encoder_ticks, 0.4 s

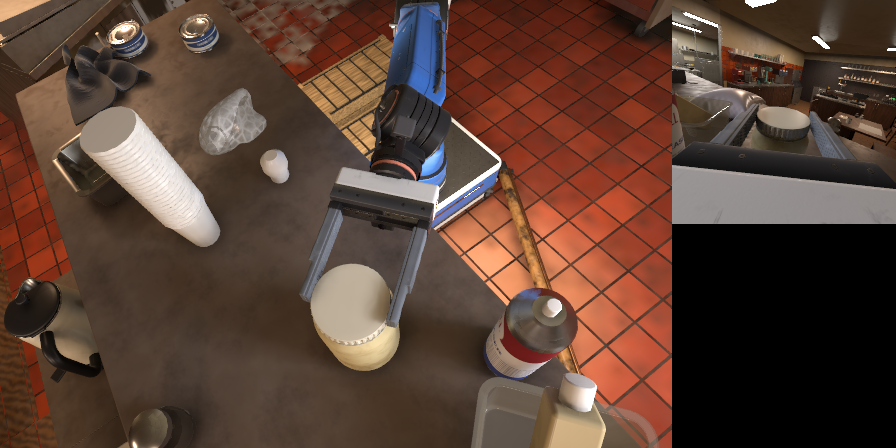R joints 41 12 62 -37 20 35, 899 -694 1327, 60 -80 0, -80 -60 1, 93. Camera 1064 -731 1791, -48 15 -86, 54 82 -16
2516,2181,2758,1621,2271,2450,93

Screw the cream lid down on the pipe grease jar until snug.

2445,2224,2702,1310,2480,2722,83
